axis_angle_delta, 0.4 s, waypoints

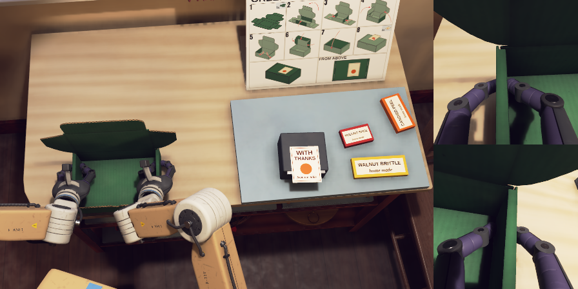R 533 -119 37, 76 -12 -64, 3 -98 21, 4, tips 0 -18 145, 0 2 145. L 535 106 41, 77 0 -63, 0 -100 0, 3, tips 0 8 145, 0 -12 146. Base. Camera 45 -233 1389, 37 -3 -93, -6 -100 1

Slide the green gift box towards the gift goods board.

right position: -0.1 -0.1 0.1; rotation: -0.73 0.20 0.66 0.1; gripper: 0.0; thumb: 0.0 1.8 -0.8; index: 0.0 -2.6 -1.7
left position: 0.0 0.0 0.0; rotation: 0.11 -0.28 -0.96 0.4; gripper: 0.0; thumb: 0.0 -1.8 -1.0; index: 0.0 2.9 -1.6
base: 1.8 -10.5 1.6
